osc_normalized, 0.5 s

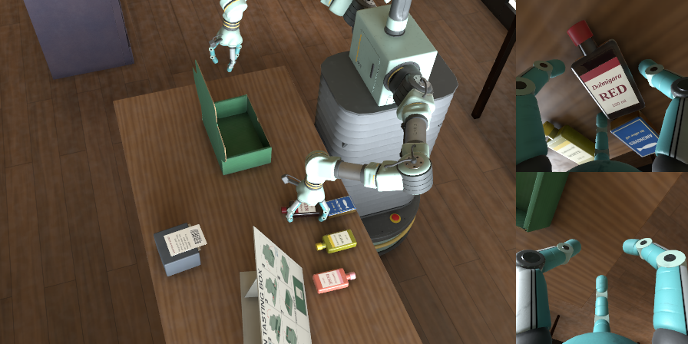R 543 -248 149, 17 9 -98, 5 -100 -8, 61, tips 0 -38 147, 33 19 147, -33 19 147. L 448 379 20, 10 -2 -99, -20 -98 0, 101, tips 0 59 147, 51 -29 147, -51 -29 146. Base. Camera 906 1322 1586, -18 -58 -80, -96 29 1

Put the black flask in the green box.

[0.000, 0.000, 0.000, 0.000, 0.000, 0.000, 0.14, 0.000, 0.000, 0.000, 0.000, 0.000, 0.000, 0.000, 0.000, 0.000, 0.000, 0.000, 0.000, 0.000, 0.000, 0.000, -0.06, 0.000, -0.024, 0.001, -0.059, 0.035, 0.000, 0.044, 0.028, 0.001, 0.000, 0.000, 0.000]
